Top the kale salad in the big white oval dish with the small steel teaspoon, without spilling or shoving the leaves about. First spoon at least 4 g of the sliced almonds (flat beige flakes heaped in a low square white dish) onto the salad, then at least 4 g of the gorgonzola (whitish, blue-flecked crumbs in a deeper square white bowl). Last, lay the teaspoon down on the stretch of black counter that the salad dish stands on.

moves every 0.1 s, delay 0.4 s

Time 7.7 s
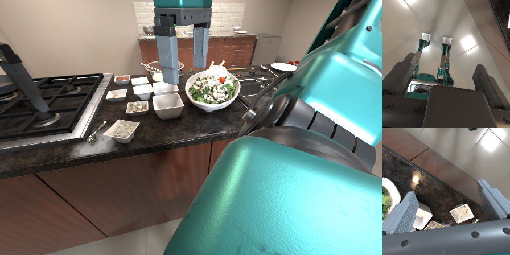C540 R497527324500600500446500416094e570487321 L431533292500600500554500584094e411494222

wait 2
R499500503499501501500
R498500507498503503500
R497500511497506505500
R496501514495508507500
R495502519494509508500
R494504523493511509500
R492506527491513510500e503529516
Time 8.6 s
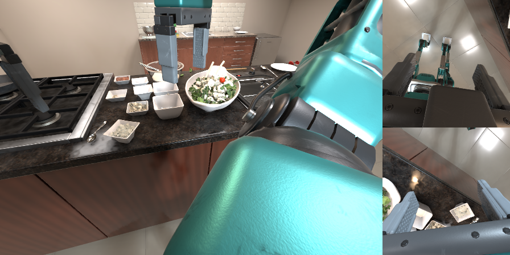C540 R497527326497600498443497418094e571489323 L431533292500600500554500584094e412494222

R491510530489514510500e500534519
R489515533488515509500e498536519
R486520534487515508500e494537519
R482526533486515507500e490539519
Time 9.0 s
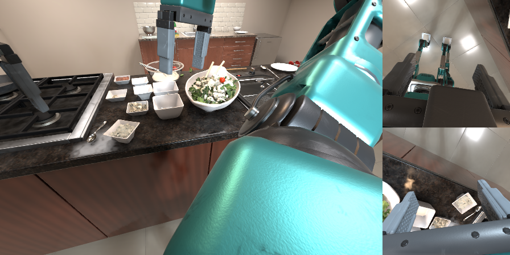C540 R495528335483598490433481428094e573499328 L431533292500600500554500584094e411494222

R477532532485515505500e484541520
R472537529485514503500e478538520
R467543524486512500500e471538519
R461546519486511498500e464535518 Le500500500
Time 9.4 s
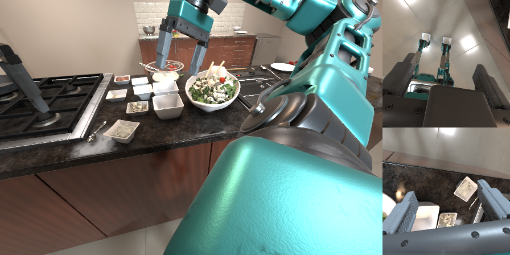C540 R489536350466591477423459451094e570516337 L431534292500600500554500584094e411494222

R456548512488510495500e459530516
R451547506490508492500e452525514
R449548500493507490500e449520511
R448544495496505489500e447513507
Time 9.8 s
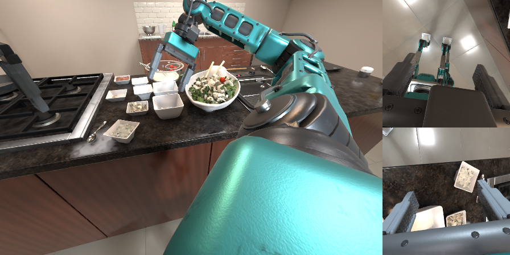C540 R477554362457583464418448478094e557533346 L431534292500600500554500584094e411495222

R450540492500504488500e446507504
R451535491504504487500e445502500
R454529491507503487500e444496497
R458522493510502487500e446491493
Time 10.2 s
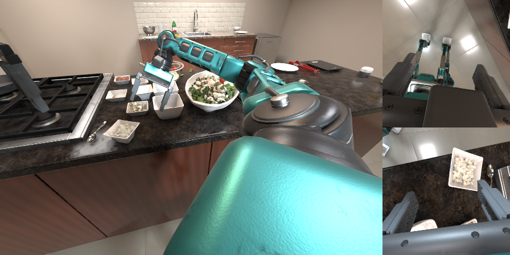C540 R455574364463582457410457495094e535542351 L431533292500600500554500584094e411494222

R461516495513502489500e451488490
R465511498516502490500e454485488
R468506503517503491500e458484485
R470503507518503493500e462483484
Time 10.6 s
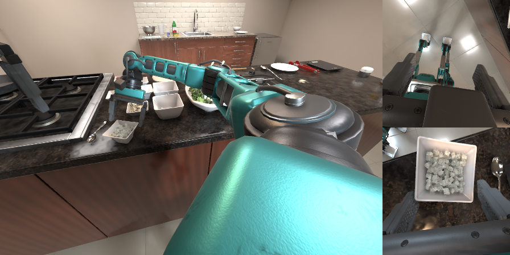C540 R434588361479591463403476498094e510541350 L431533292500600500554500584094e411494222

R473497509519503495500e468483484
R477491511518503496500e473486483
R481486511517502497500e477485484
R484483510515502498500e482484485
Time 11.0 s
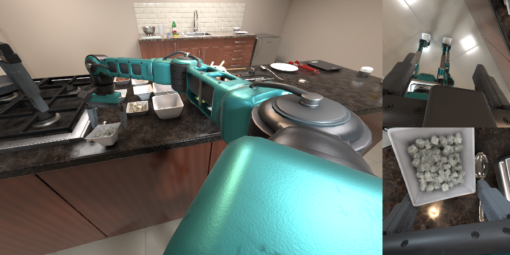C540 R420590362493599485400492497094e491533344 L430533292500600500554500584094e411495223

R486482509513501500500
R489485506510501500500
R493489504507501500500
R496493503504501500500
